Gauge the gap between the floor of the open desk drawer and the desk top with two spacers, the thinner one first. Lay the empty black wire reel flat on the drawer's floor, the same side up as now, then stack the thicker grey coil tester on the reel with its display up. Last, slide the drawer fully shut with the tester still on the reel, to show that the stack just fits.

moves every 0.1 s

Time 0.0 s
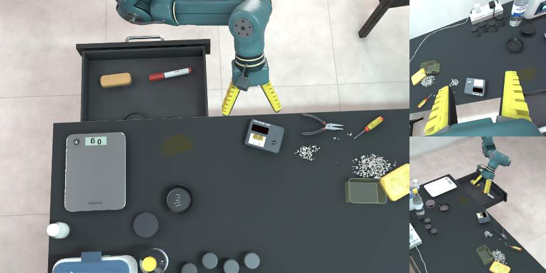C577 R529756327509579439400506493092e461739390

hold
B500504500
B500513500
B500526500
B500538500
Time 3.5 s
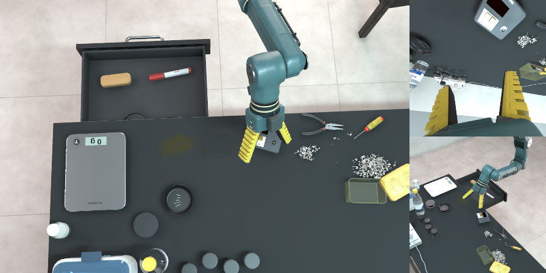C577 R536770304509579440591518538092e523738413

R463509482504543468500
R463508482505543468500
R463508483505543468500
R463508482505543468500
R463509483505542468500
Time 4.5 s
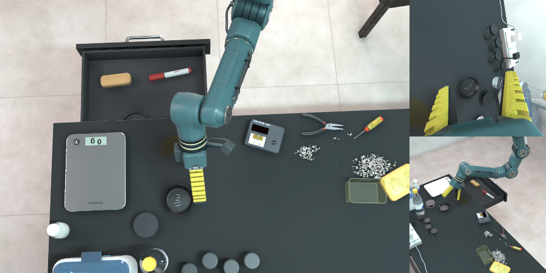C577 R497779286510579439503439421092e529741386

R464509483505543468500
R464509483505543468500
R463508483505543468500
R463508483505543468500
R464508483505542468500
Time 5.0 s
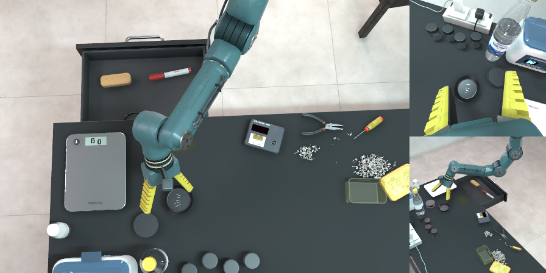C577 R475784276510579439411479459092e520738370

R465511483504537472500
R468514482504531477500
R477516484503523483500
R487516487502516489500
R495514492501508495500
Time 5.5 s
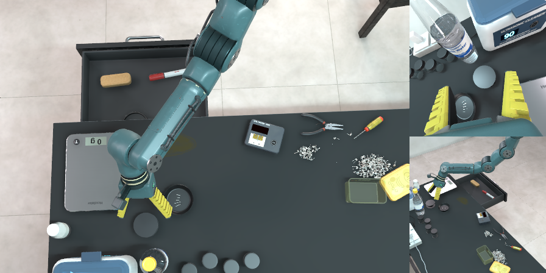C577 R462792267510579439401515503092e508730356

R499509494
R500505497
R500502498
hold
hold
hold
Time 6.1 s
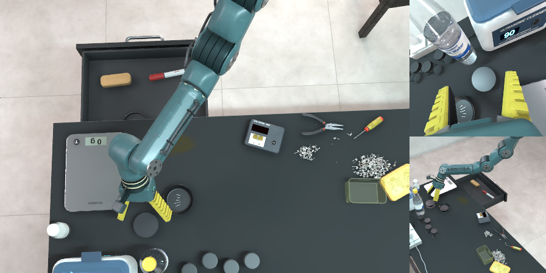C577 R462794266509579439401514503092e507729354

R499510497499504504500
R497520493498507508500
R498526491497508509500
R496524489497508510500
R498520491498505507500
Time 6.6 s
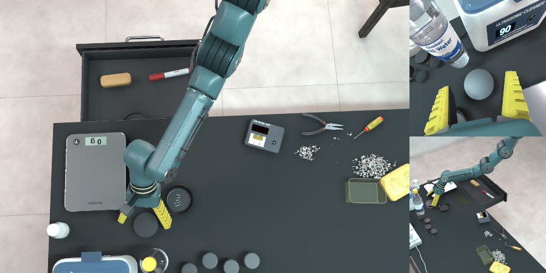C577 R460804262493577437401502514092e510730352

R500515493
hold
R499502499
hold
hold
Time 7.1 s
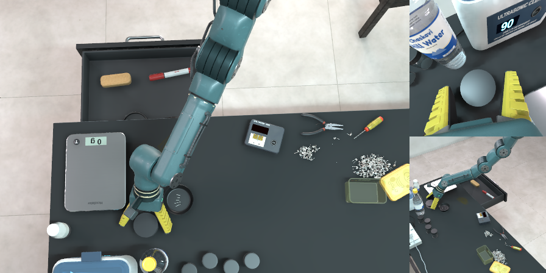C577 R460808261490576436401500516092e509728349

hold
hold
R500500500500500500460
R500500500500500500460
R500500500500500500460
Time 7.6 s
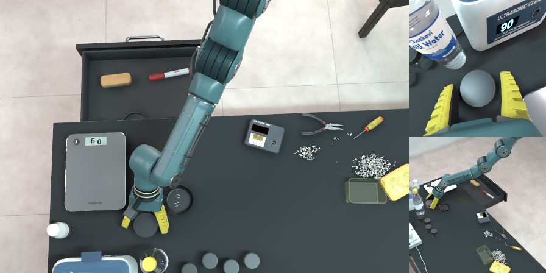C577 R460808260490576436401500516074e509728349

R500500500500500500460
R500500500500500500460
R500500500500500500490
R500496500500500500490
R500488500500500500490
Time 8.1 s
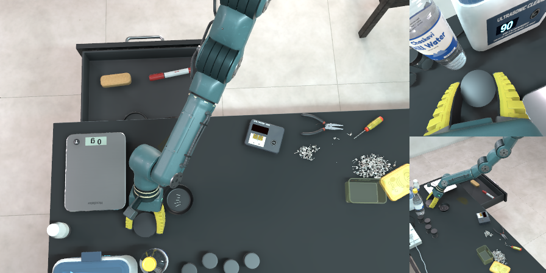C577 R460806261490576436401500516061e509728349

R500480502
R501475505
R501476507
R500483508
R500490505
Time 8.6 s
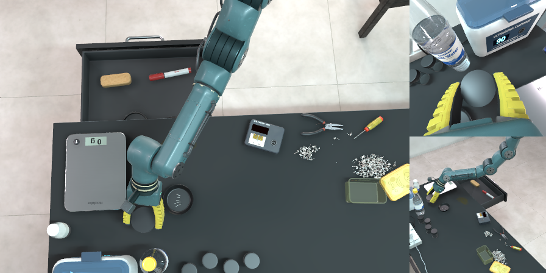C577 R460795264490576436401500516061e513732357

R500496502
hold
hold
hold
R501500511
R502501524500501500500
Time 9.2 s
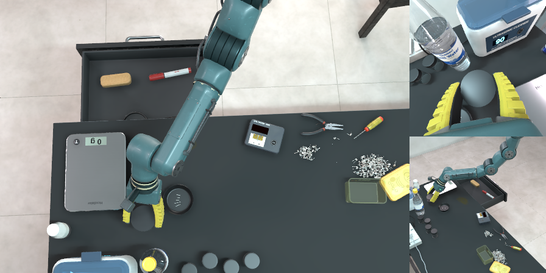C577 R460794265490576436401500516061e514734359

R503503539500502500500
R503501545500503500500
R503501549500503500500
R503502550500503500500
R503502551500503500500e521509537
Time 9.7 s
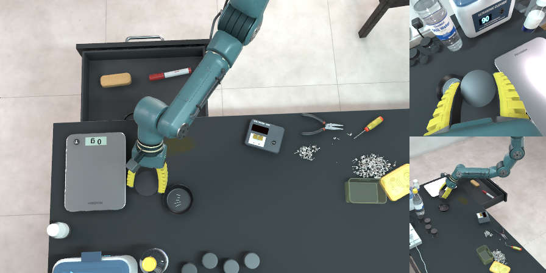C577 R462795290486576437402500521061e523740379

R503501551500503500500e522507534
R503502551500503500500e523503531
R503502550500503500500e523499528
R503502550500503500500e524498524
R503501550500503500500e525497519
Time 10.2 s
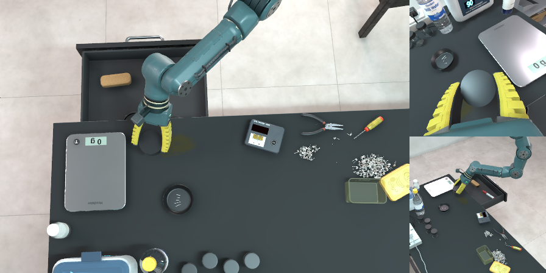C577 R464796318483576437404500526061e536741396

R503502551500503500500e526496514
R503502551500503500500e526495509
R503502550501503499500e525495502
R503504549501503500500e522496496
R502513547501503500500e516498490
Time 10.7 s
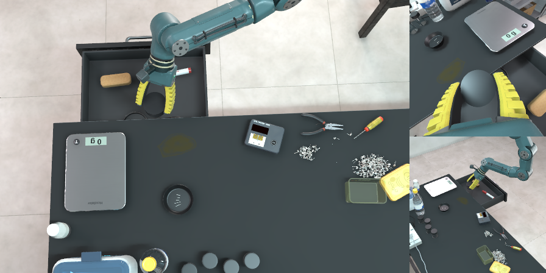C577 R466797346479576438405500532061e550739400

R503524543e508500486
R501535529500502500500e498503487
R500544516e490506491
R500548507
R500545503501500500500
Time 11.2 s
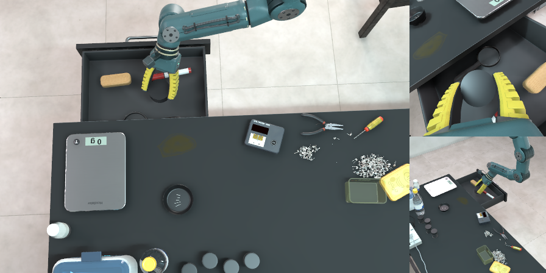C577 R467817360478576438406500534061e548741394

R500536501
R500526500
R500517500
R500511500
R500506501
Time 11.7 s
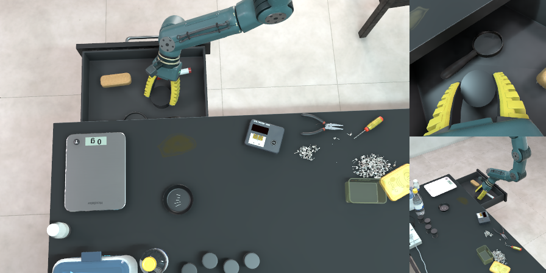C577 R467830360478576439406500534061e542743393

R500502500
hold
hold
R501501500500500499521
hold
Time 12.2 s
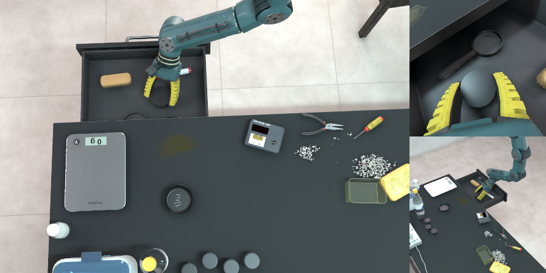C577 R466830360478576439406500534062e542743393

hold
R500499500500500500500
hold
hold
hold
hold
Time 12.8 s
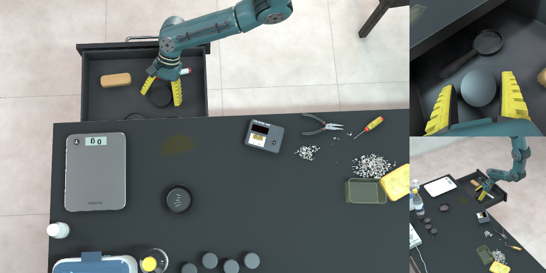C577 R467831360478576439406500534084e542743393

R501488501500495500508
R502475502500489500500
R501465503501485501500
R502460504501482501500
R503458503501481500500
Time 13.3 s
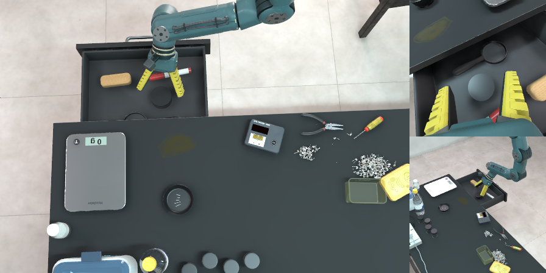C577 R468817361490577437401498514092e543742392

R505458502501481500500
R512460498500481500500
R519463494500481499500
R526470488501481499500
R531478484501480500500
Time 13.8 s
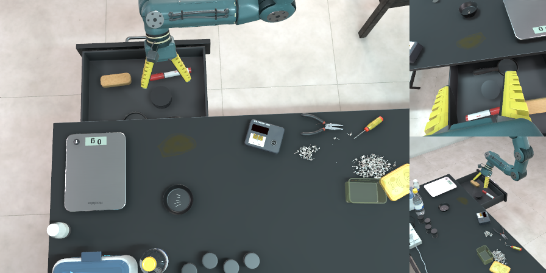C577 R475796359511578439402498479092e544740393

R536486481500480500500
R537491480500481500500
R538494479500481500500
R538495479500481500500
R538496479501481500500
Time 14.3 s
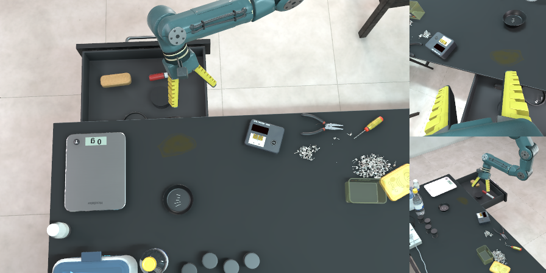C577 R495791348531579448416498446092e550738400

R538496479501482499500
R537495479500482499500
R537495479500481500500
R537496479500481500500
R537496479500482500500
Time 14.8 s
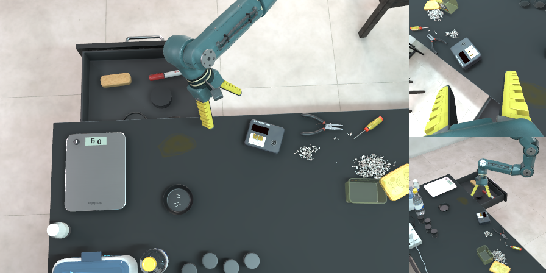C577 R516789337547580464440499420092e545737408

R537495479500482500500
R537496479500482500500
R537499479501482500500
R536503480501484499500
R529508485500490499500
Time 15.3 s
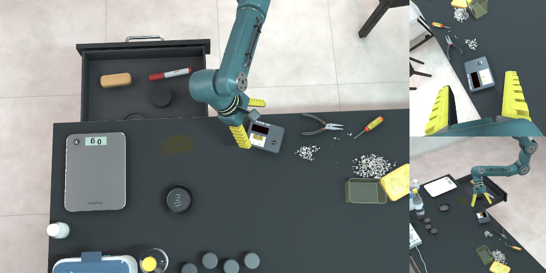C577 R536788326556581482469500405092e535739405

R520512491
R512511496
R506507497
R502505498
R501503499
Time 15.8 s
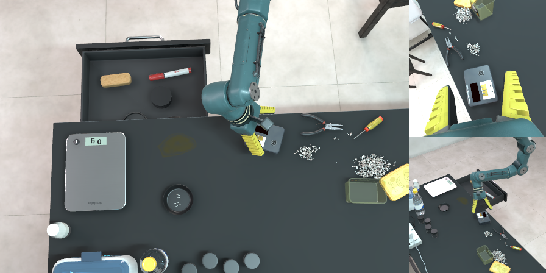C577 R542793323556581484472500404092e533739404

hold
hold
hold
R503509500
R507519500
R509526499500501500500
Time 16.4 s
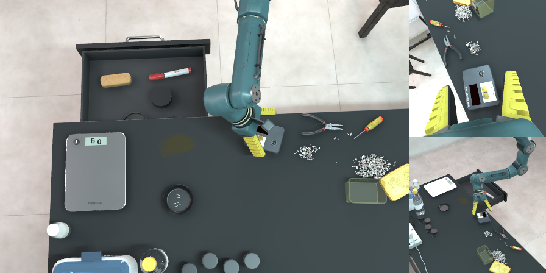C577 R544797323557581484472500404092e533740404

R510527499
R508522499
R506515499
R503507499
hold
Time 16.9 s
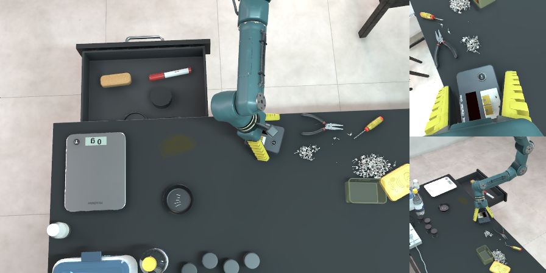C577 R548807322556581483472500404092e532741403

hold
hold
R500500500500500500460
R500500500500500500460
R500500500500500500460
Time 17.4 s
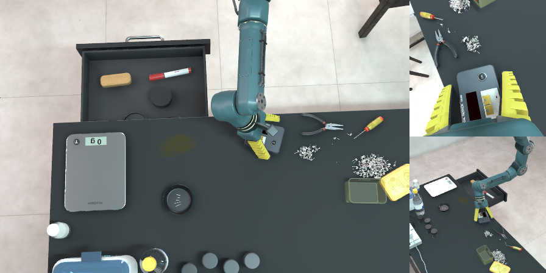C577 R548807322556581483471500404079e532741403

R500500500500500500460
R500500500500500500490
R500499499500500500490
R500498499500500500490
R499491500
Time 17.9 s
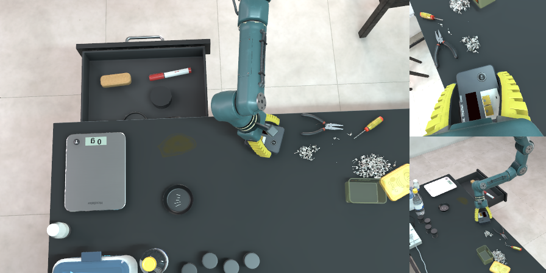C577 R548807322556581483471500404074e532741403

R499483500
R497477501
R494474502
R492478504
R493486503
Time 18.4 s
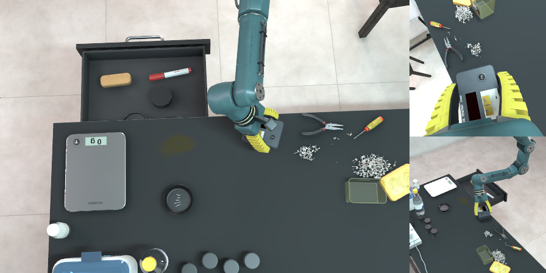C577 R545795324556581483471500404074e533739406

R497493501
R499498500
hold
hold
R490500504500507500500
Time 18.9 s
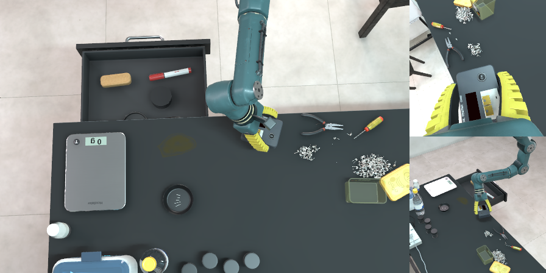C577 R544794324556581483470500405074e533739406

R479500509500513500500
R472501513500517500500
R470500511500518501500
R470501512500519501500
R470501513500519500500
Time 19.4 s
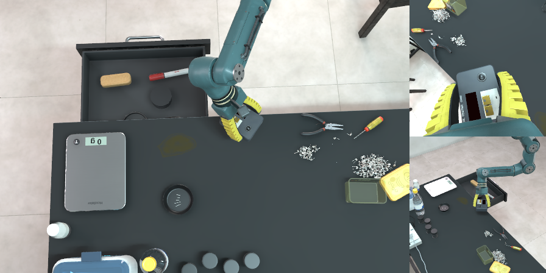C577 R529795330547581465440500420074e540737414

R469501513500519500500
R469500512500519501500
R469500512500519501500
R469501512501519501500
R469501512501518500500
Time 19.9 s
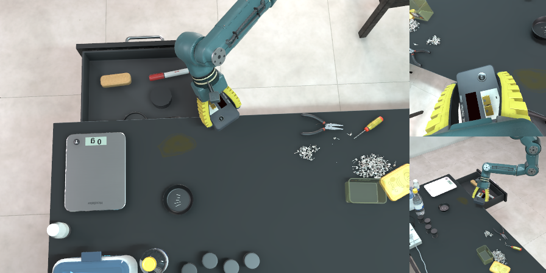C577 R512795337532581451416500446074e550735414

R469501512500518500500
R469500512500519501500
R470501513501519501500
R470501513501519500500
R469500512500519500500
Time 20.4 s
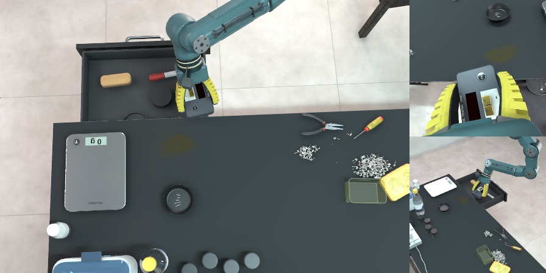C577 R495795344513581442402501479074e556735408

R468500513500519501500
R469500513500519501500
R469500513501519500500
R469501513501518500500
R469503513500518501500
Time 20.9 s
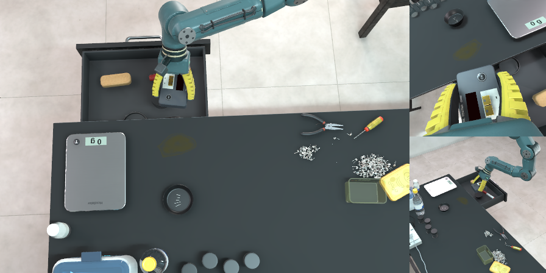C577 R477796351492581442401500514074e555736401

R471507513500518501500
R473514512501515500500
R476522511501511500500
R484535507
R493545504
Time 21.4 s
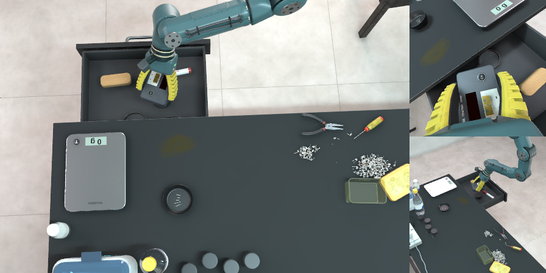C577 R465809357481581444406500534074e549739396

R499540501
R501530500
R501520500
R500513500
R500506501500501500500
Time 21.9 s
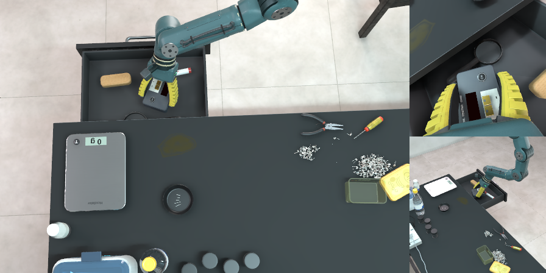C577 R465822357480581445406500534074e544741395

hold
R501500500
hold
R500500500500499500514
hold
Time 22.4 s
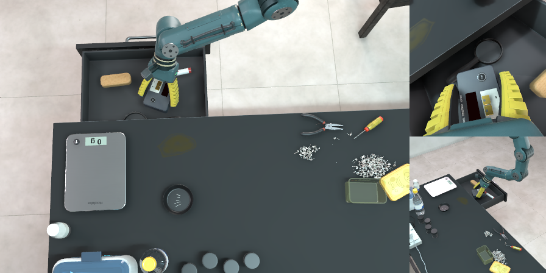C577 R465822357480581445406500534085e544741395

hold
hold
R501498500
R501489503
R503478507
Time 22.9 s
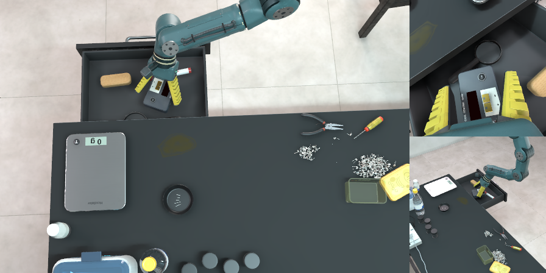C577 R465819358480581445406500534092e545741395

R505469514
R507466519
R507472518
R505480514
R503488509
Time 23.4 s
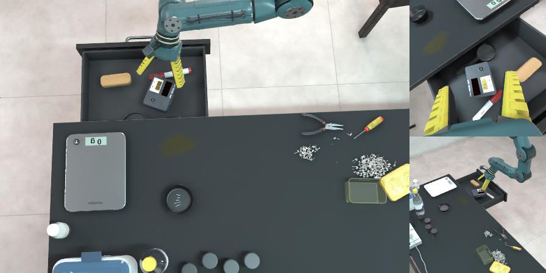C577 R468804366480581445406500534092e553738394

R502494505
R501496502
R500497502
hold
hold
hold
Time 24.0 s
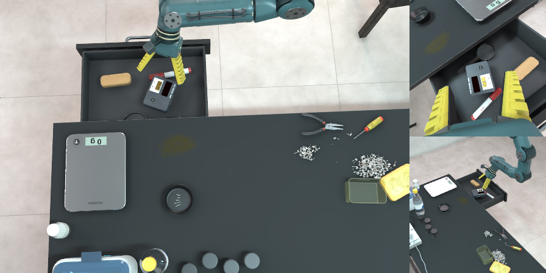C577 R469803368480581445406500534092e554738393

R503501510500500500460
R507501523500500500460
R510500535500500500460
R512500543500499500460
R513501549500499500460
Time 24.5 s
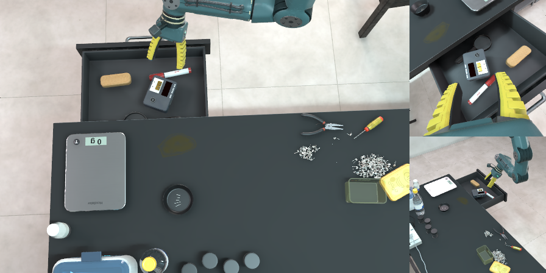C577 R473803382480580444406500533061e553738386

R514501551500499500460
R514501552500499500460
R515503552500499499466
R514510549
R512520544501499499500
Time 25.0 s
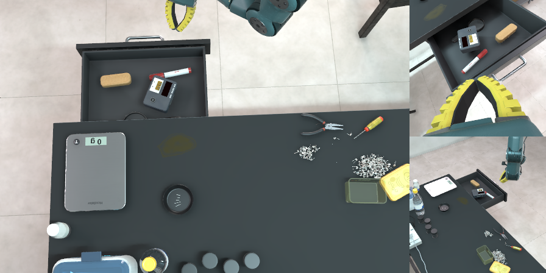C577 R481805409480580443405500532000e538741385

R509534530
R505545514501498500500
R502548501
R500542494
R501526486500500499500
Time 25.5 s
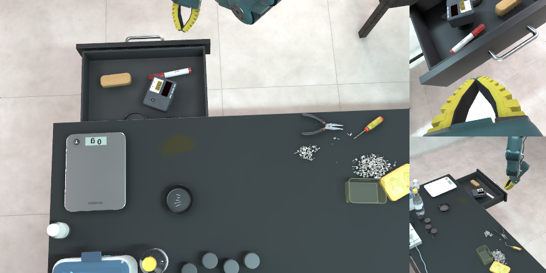C577 R483827416481579442405500530000e529743394

R502511481
R501503481500500500500
R500501482
R500500482500500501500
R501500480
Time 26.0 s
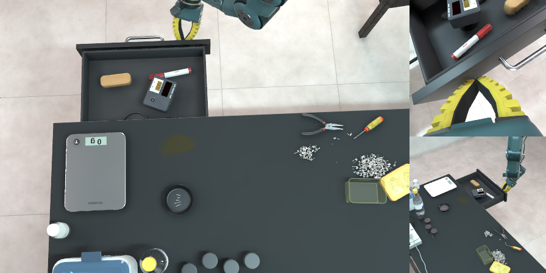C577 R484830408481580443405500530000e533743389

R502500466497500500500
R502500457
R502500456497501500500
R502500456497501501500
R502500455497500501500
